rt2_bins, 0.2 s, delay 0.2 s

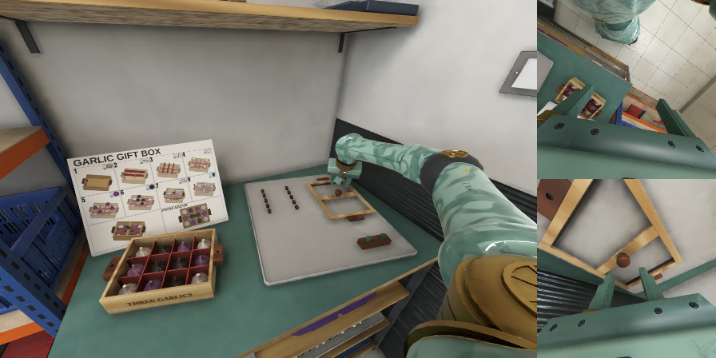R 501 -718 89, 22 -35 -91, 84 55 0, 44. L 311 155 417, 0 0 -100, 0 100 0, 110. Base. Head -40 32. Camera 160 -58 534, 65 -55 -53, -65 -76 0

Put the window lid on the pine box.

0 128 128 127 128 128 128 153 128 128 128 128 128 128 0 128 128 128 128 128
